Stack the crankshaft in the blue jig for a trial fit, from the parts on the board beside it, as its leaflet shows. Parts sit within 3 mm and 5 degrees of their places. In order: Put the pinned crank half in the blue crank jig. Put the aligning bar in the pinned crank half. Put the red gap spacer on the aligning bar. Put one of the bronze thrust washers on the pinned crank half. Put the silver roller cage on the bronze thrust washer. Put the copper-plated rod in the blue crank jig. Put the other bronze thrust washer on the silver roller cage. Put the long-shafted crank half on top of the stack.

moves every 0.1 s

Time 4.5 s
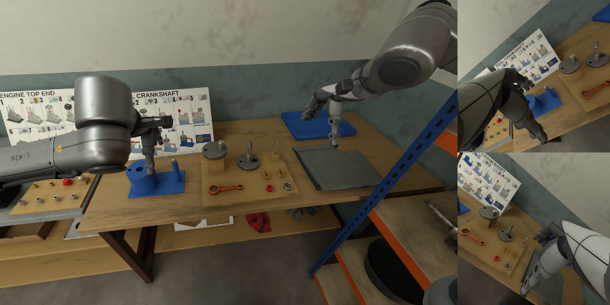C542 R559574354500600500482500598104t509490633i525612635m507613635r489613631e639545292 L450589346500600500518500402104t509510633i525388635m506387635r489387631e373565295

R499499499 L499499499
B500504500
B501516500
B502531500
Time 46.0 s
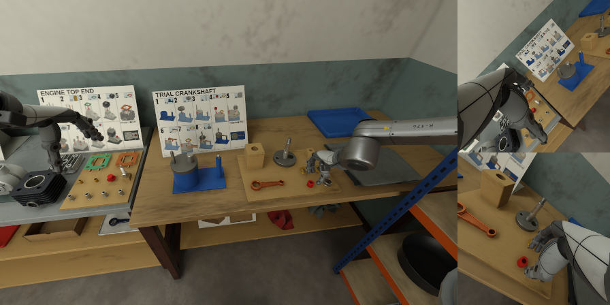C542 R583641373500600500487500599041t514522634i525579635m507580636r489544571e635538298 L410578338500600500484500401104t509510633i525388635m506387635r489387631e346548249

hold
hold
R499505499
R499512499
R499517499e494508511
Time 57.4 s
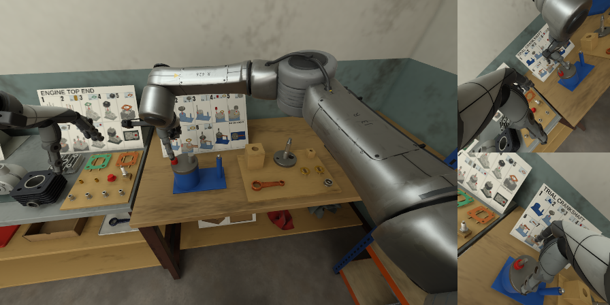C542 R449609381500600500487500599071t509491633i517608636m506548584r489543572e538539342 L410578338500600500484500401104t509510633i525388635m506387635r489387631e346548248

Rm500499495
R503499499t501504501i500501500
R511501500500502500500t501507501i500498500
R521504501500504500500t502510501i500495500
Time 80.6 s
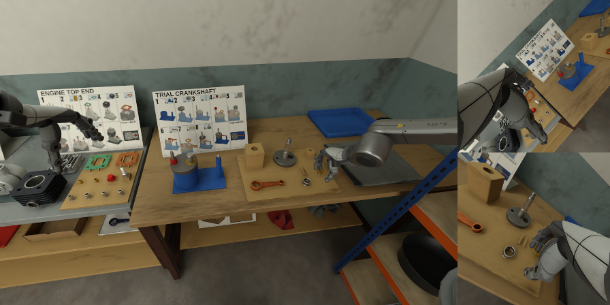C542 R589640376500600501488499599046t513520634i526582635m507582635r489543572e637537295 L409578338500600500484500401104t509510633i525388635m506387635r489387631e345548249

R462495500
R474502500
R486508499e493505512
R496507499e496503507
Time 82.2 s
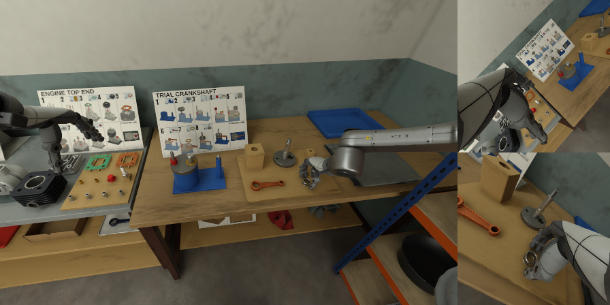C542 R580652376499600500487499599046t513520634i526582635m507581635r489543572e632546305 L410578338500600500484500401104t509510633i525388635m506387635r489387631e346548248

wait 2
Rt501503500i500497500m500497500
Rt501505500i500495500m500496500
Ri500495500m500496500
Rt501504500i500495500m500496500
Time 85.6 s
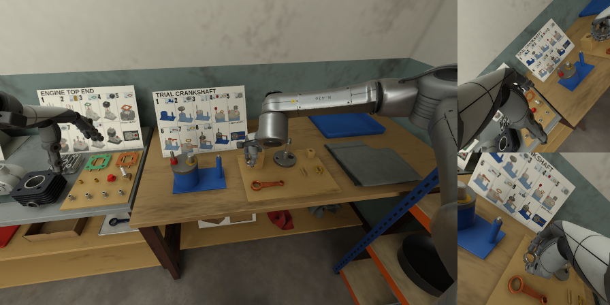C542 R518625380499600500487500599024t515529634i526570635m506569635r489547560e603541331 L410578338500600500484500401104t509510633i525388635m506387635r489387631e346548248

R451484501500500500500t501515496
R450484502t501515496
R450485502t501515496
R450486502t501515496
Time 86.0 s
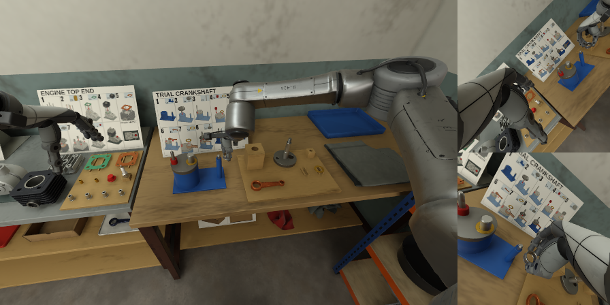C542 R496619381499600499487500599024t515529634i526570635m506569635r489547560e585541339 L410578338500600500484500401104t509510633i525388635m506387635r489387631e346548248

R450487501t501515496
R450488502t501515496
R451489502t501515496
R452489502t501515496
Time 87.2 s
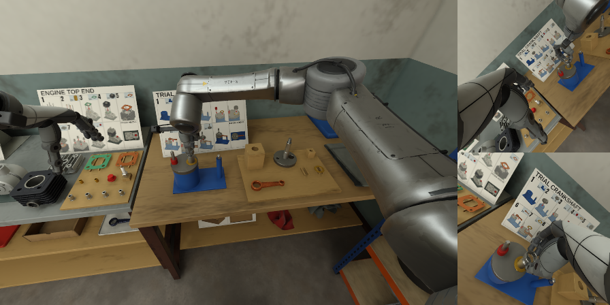C542 R465615383499600499487500599024t515529634i526570635m506569635r489547560e553542344 L410578338500600500484500401104t509510633i525388635m506387635r489387631e346548248

Rt500515496i498490497
R503499500t500515496
Rt500515496
Rt500515496
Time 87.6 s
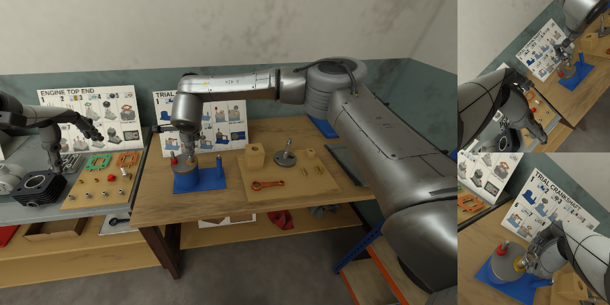C542 R465615383498600499487500599024t515529634i526570635m506569635r489547560e554542344 L410578338500600500484500401104t509510633i525388635m506387635r489387631e346548248

Rt500515496
Rt500515496
Rt500515496m500496499
R502500498501500501500t500515496
R502501497501501502500t500515496
R501504498501501502500t500515496
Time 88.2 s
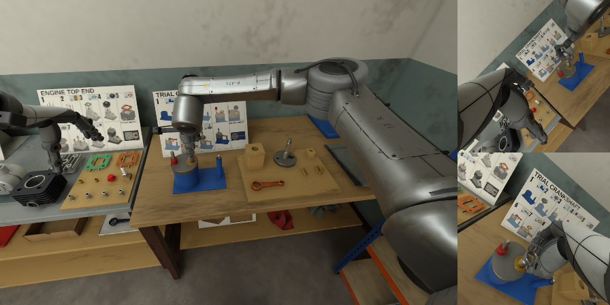C542 R465616383497600500488499599024t515529634i526570635m506569635r489547560e554542344 L410578338500600500484500401104t509510633i525388635m506387635r489387631e346548248

R501506498501500502500t500515496
R501510498501500501500t500515496
R502512499t500515496
R501514499t500515496i498489497
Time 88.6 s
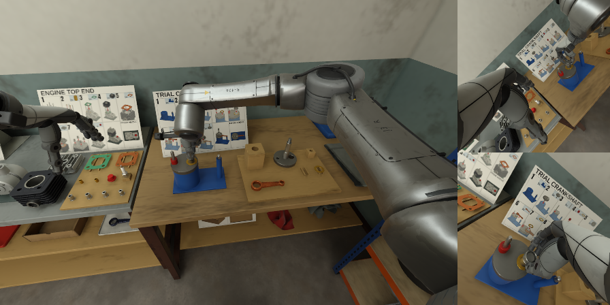C542 R465621383496600501488498599024t515529634i526570635m506569635r489547560e554545344 L410578338500600500484500401104t509510633i525388635m506387635r489387631e346548248

R501514499t500515496
R501512499t500515496
R502509499t499515496
Rt499515496
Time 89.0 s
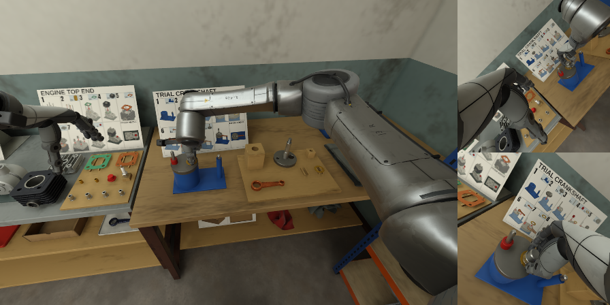C542 R465626383496600501488498599024t515529634i525570636m506569635r489547560e553548344 L410578338500600500484500401104t509510633i525388635m506387635r489387631e346548248

R501501499t499515496
Rt499515496
Rt499515496
Rt499511498i499492498m500496499
Rt500504499i500497499m500499499
Rt500499500i500501500m500501500
hold
Rt500499500i500501500m500501500
Ri500501500m500501500
Rt500497500i500503500m500503500
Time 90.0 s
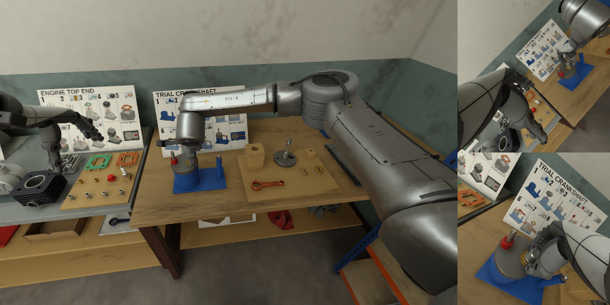C542 R465626383496600501488498599028t515527634i526572636m506571635r489547560e553548344 L410578338500600500484500401104t509510633i525388635m506387635r489387631e346548248

Rt499494500i500507500m500507500r500499503
Rt499495500i500505500r500497506
Rt500498500r500497507
Rr500498507
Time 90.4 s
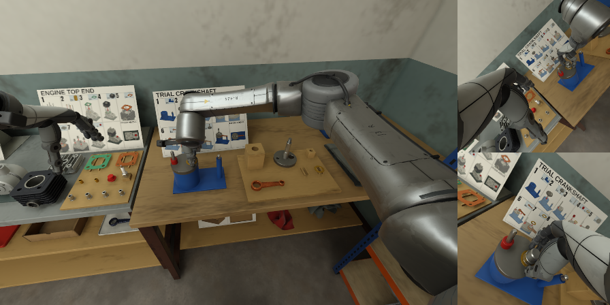C542 R465626383496600501488498599039t514523634i526578636m506578635r489544567e553548344 L410578338500600500484500401104t509510633i525388635m506387635r489387631e346548248

Rr500499505
R502497499
R502489499r500500502
R503480499
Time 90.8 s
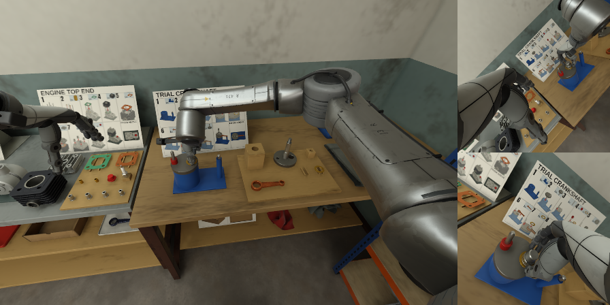C542 R465623382496600502488498599039t514523634i526578636m506578635r489543571e554547344 L410578338500600500484500401104t509510633i525388635m506387635r489387631e346548248

R512472498
R523469496
R538483495
R550501494499500499500
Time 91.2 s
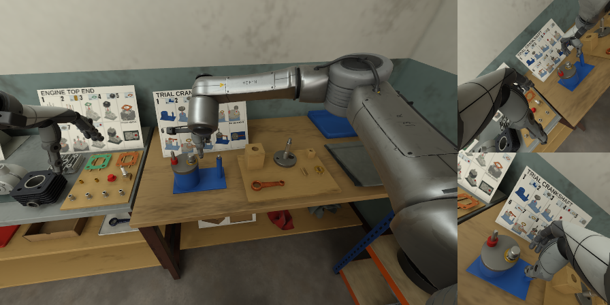C542 R477615381496600502488498599039t514523634i526578636m506578635r489543571e564540343 L410578338500600500484500401104t509510633i525388635m506387635r489387631e346548248

R555510493
R555512493499500499500
R554515493499500498500
R553518493
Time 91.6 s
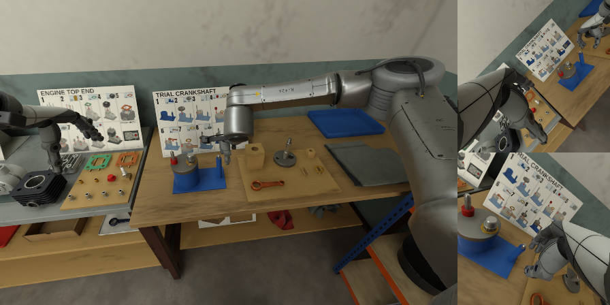C542 R497620379497600501488498599039t514523634i526578636m506578635r489543571e584540339 L410578338500600500484500401104t509510633i525388635m506387635r489387631e346548248

R552520493
R552523493499501499500
R551525493
R549524494500500499500
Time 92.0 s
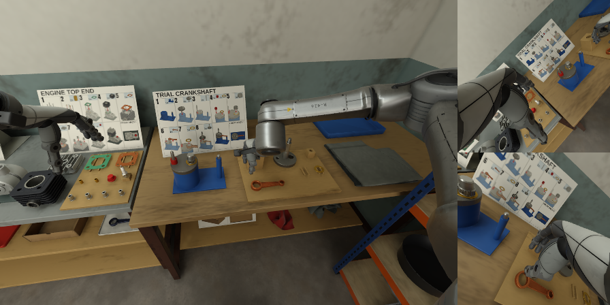C542 R522631375498600501488499599039t514523634i526578636m506578635r489543571e601543332 L410578338500600500484500401104t509510633i525388635m506387635r489387631e346548248

R548524494
R545523494499500499500
R531522495
R515519497
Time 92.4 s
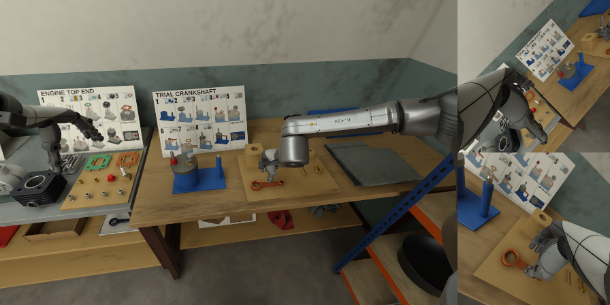C542 R537641373499600500488500599039t514523634i526578636m506578635r489543571e613547324 L409578338500600500484500401104t509510633i525388635m506387635r489387631e345548248

R505511498
R501503499
hold
hold
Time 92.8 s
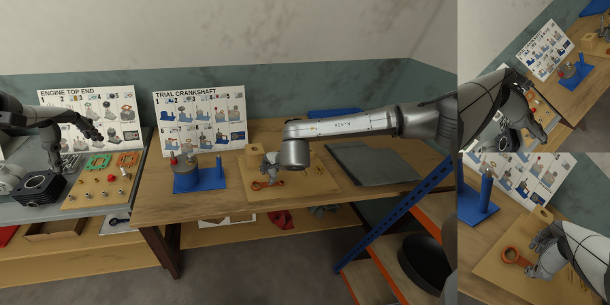C542 R538643373500600500488500599039t514523634i526578636m506578635r489543571e614548324 L410578338500600500484500401104t509510633i525388635m506387635r489387631e346548248

hold
hold
R499499500
hold
hold
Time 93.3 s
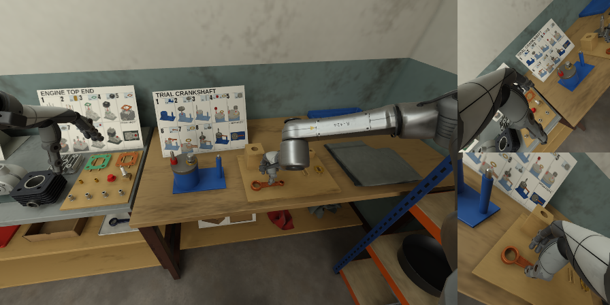C542 R538643373500600500488500599039t514523634i526578636m506578635r489543571e613548324 L410578338500600500484500401104t509510633i525388635m506387635r489387631e346548248

hold
R500505497501501500500e495503504
R500512497501502500500
R500516497
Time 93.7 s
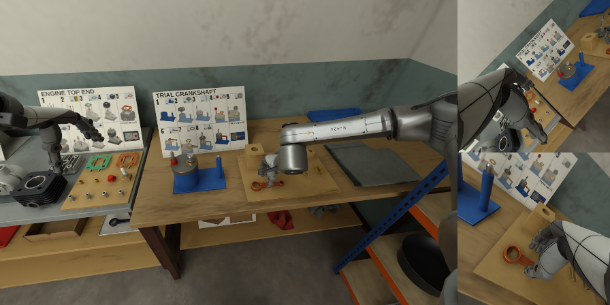C542 R538647373500600500490500599039t514523634i526578636m506578635r489543571e612550325 L410579338500600500484500401104t509510633i525388635m506387635r489387631e346548248

R501517498500501499500
R500515498
R500511499
R501505499
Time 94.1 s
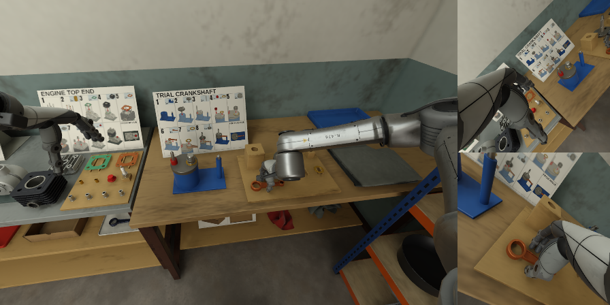C542 R538653373501600500490500600039t514523634i526578636m506578635r489543571e611554326 L410579338500600500484500401104t509510633i525388635m506387635r489387631e346548248

hold
hold
Rt501504500i500496500m500497500
Rt501505500i500494500m500495500
Rt501505500i500494500
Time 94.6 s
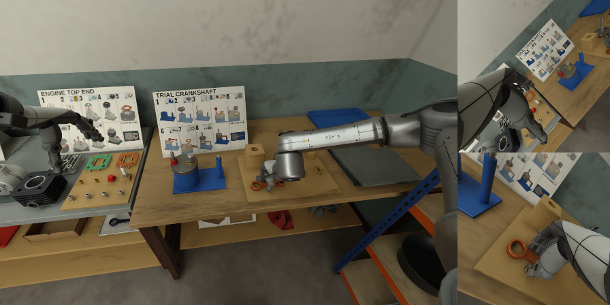C542 R538653373501600500490500600035t514525634i526576636m506577635r489543571e611554326 L410579338500600500484500401104t509510633i525388635m506387635r489387631e346548248

Rt501504500i500494500m500495500
R500500499t501504500i500494500m500495500
Rt501504500i500494500m501495500
Rt501504500i500494500m501495500
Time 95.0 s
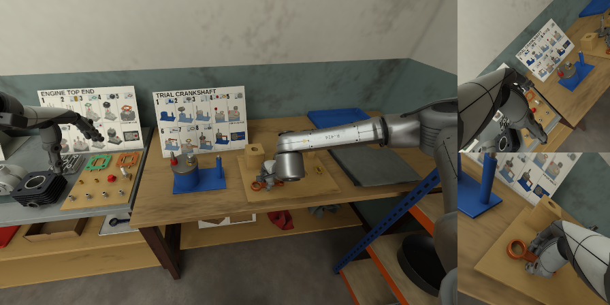C542 R538653373501600500490500600022t515531634i526569636m507569635r489543571e611554326 L410579338500600500484500401104t509510633i525388635m506387635r489387631e346548248

Rt501504500i500498499m500495500
Rt501504500m500495500
Rt500501500i499498499m500499500
Rt500506498i499493499m500497498r500500499
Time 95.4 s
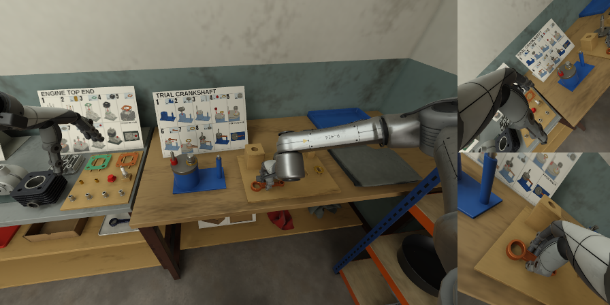C542 R538653373501600500490500600017t516533635i526567635m507566636r489543571e611554326 L410579338500600500484500401104t509510633i525388635m506387635r489387631e346548248

Rt501512496i498490498m499494497r500500497
Rt501517494i498489497m499492496
Rt501517495r500500497
Rt501517495r500500497
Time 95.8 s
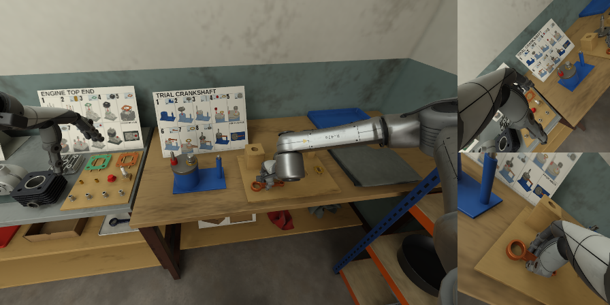C542 R538653373500600500490500600015t516534634i525565636m507565635r489543568e611555326 L410579338500600500484500401104t509510633i525388635m506387635r489387631e346548248

Rt501517495i499490497r500500497
R501496499t501517495r500500497
R501491499t501517495r500501497
R496482500t501517495r500501497
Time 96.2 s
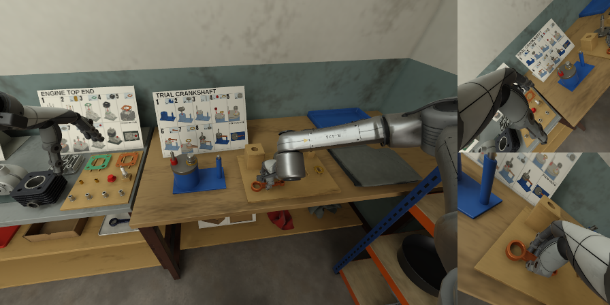C542 R538652372500600500490500600015t516534634i526565636m507565635r489544565e611554326 L410579338500600500484500401104t509510633i525388635m506387635r489387631e346548248

R489472501t501517495r500501497
R479466503t501517495
R468466505t501517495r500501498
R461468506t501517495
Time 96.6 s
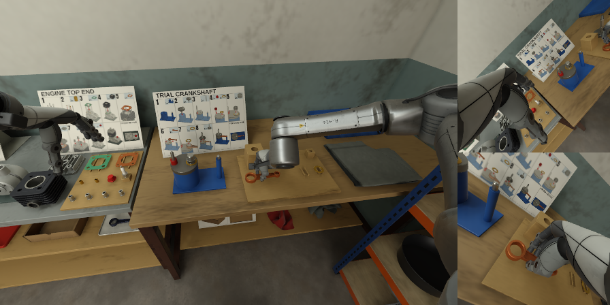C542 R529639374500600500491500600015t516534634i526565636m507565635r489545561e607548329 L410579338500600500484500401104t509510633i525388635m506387635r489387631e346548248

R458469507t500517495r500502499
R458469506t500517495
R458468505t500517495e466487515
R458470506t500517495e464487514
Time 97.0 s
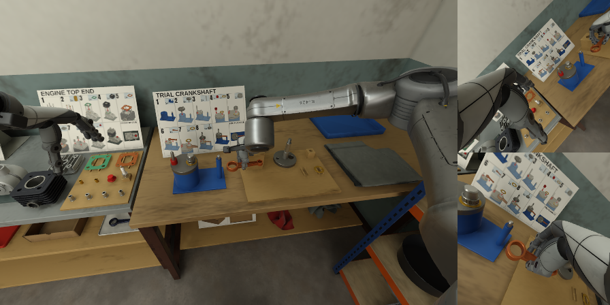C542 R511625377501600500490500600015t516534634i526565636m507565635r489547560e594543335 L410578338500600500484500401104t509510633i525388635m506387635r489387631e346548248

R457474507t500517495
R454479507t500517495
R453484507501500500500t500517495
R452486507t500517495m500494498
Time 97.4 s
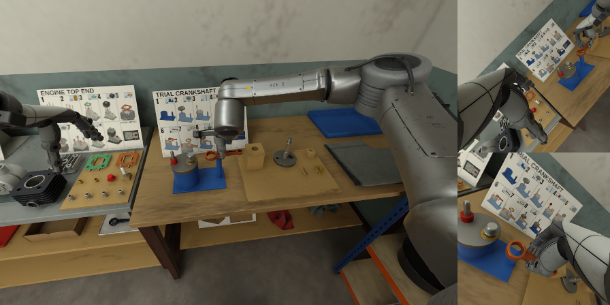C542 R491616381501600500491500600015t516534634i526565636m507565635r489547560e576539341 L410578338500600500484500401104t509510633i525388635m506387635r489387631e346547248

R454488507t500517495
R464493505t500517495
R478502503t500517495m500493497
R490506501t500517495
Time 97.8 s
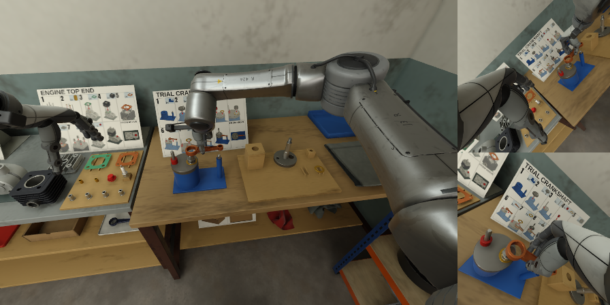C542 R476614384501600500491500600015t516534634i526565636m507565635r489547560e562540343 L410578338500600500484500401104t509510633i525388635m506387635r489387631e346547248

Rt500517495
Rt500517495m499493497
Rt500517495
Rt500517495
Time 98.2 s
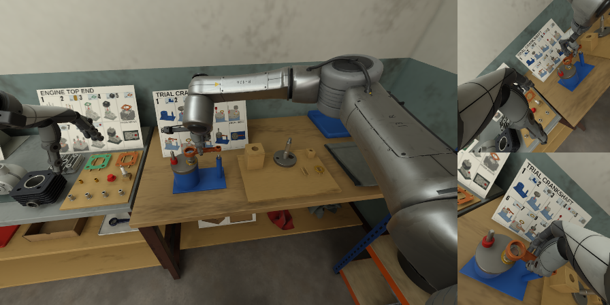C542 R474616384501600501490499600015t516534634i526565636m507565635r489547560e560541344 L410578337500600500484500401104t509510633i525388635m506387635r489387631e346547248

Rt500517495
Rt500517495
Rt500517495
R502499499t500517495
Rt499517495
R502498499t499517495
Rt499517495
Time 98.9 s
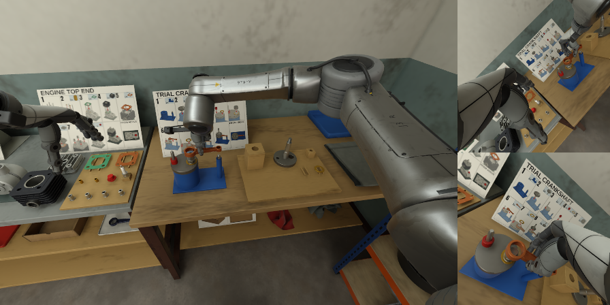C542 R475616384501600501490499600015t516534634i526565636m507565635r489547560e561541344 L410578338500600500484500401104t509510633i525388635m506387635r489387631e346547248

Rt499517495
R501500500500501501500t499517495
R501502500500502501500t499517495
R501506500500502501500t499517495
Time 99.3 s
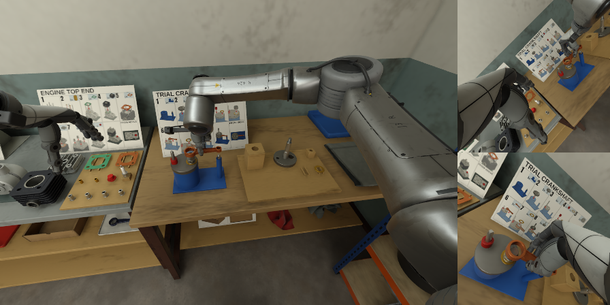C542 R475616384500600501492499600015t516534634i526565636m507565635r489547560e560542344 L410578338500600500484500401104t509510633i525388635m506387635r489387631e346547248

R501511499t499517494
R501515499t499517494
R501516499t499517494
R501514499t499516495
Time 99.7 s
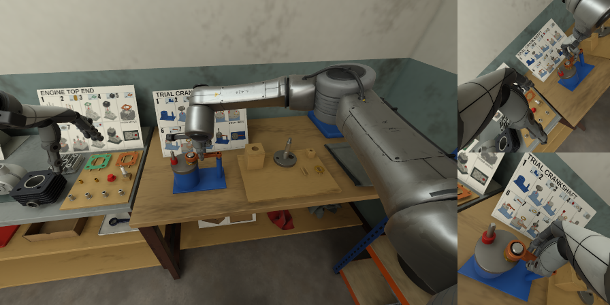C542 R475623384500600501493499600015t516534634i526565636m507565635r489547560e560545344 L410578338500600500484500401104t509510633i525388635m506387635r489387631e346547248

R501510499t499516495
R502504499t499516495
Rt499516495
Rt499516495
Rt499516495
